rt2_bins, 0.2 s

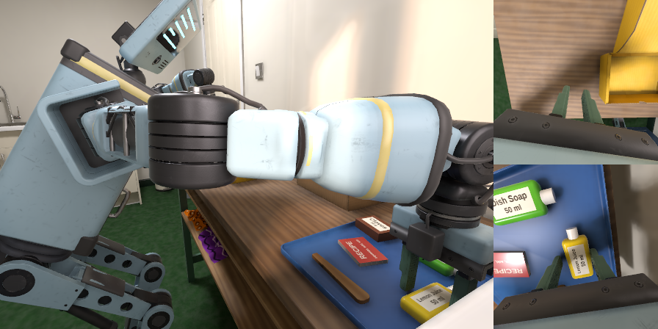R 458 -692 21, -1 -1 -100, -6 -100 1, 53. L 475 255 180, 18 0 -98, -24 -97 -4, 24. Base. Camera 111 -840 297, 41 87 -26, 90 -43 -3

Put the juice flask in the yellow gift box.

0 128 128 128 128 128 128 136 128 128 128 128 128 128 199 128 128 128
